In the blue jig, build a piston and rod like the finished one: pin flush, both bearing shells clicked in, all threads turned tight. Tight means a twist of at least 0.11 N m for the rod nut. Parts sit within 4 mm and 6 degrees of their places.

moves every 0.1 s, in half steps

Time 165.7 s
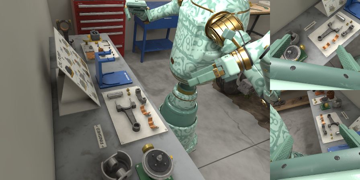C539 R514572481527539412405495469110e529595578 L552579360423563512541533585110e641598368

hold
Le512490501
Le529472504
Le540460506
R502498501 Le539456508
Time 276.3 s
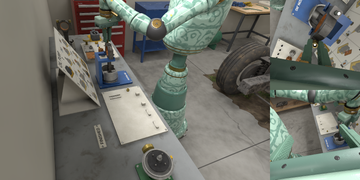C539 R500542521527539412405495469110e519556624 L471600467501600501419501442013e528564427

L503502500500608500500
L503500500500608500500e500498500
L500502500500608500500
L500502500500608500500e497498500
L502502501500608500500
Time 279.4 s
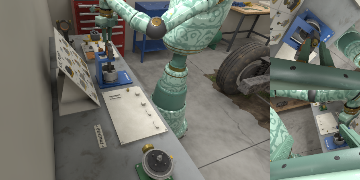C539 R500542521527539412405495469110e519556624 L471599467501600500559500581021e527562426

L500500500500388500500
L502500501500386500500
L503498500500386500500
L501498498502388501500
L500498500502386501500
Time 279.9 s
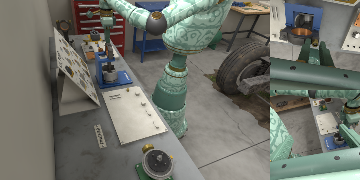C539 R500542521527539412405495469110e519556624 L471599467502600500461500592021e526556423

L500498500500386500500e497484493
L502498501500386500500
L502500501500386500500
L500500500500386500500
L500498500500388500500
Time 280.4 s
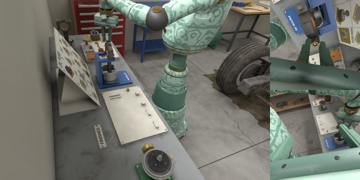C539 R500542521527539412405495469110e519556624 L471600467501600500401501512021e526551420

L500498500500386500500
L502500501500386500500
L502500501500386500500
L500498500500386500500
L501498498500388500500
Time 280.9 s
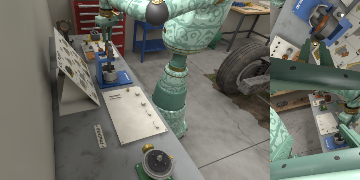C539 R500542521527539412405495469110e519556624 L471600467501600500439501420021e525545419

L501498498502386501500e499486494
L502498501502386501500
L502498501500384500500
L500500500500390500500
L500500500502408501500
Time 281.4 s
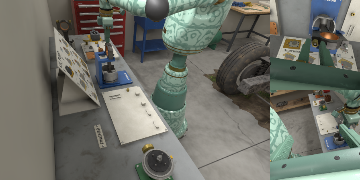C539 R500542521527539412405495469110e519556624 L471600467501600500538499408021e524540418

L501498498502432501500
L503498500500462500500
L502500501500486500500
hold
L500500500500500500479
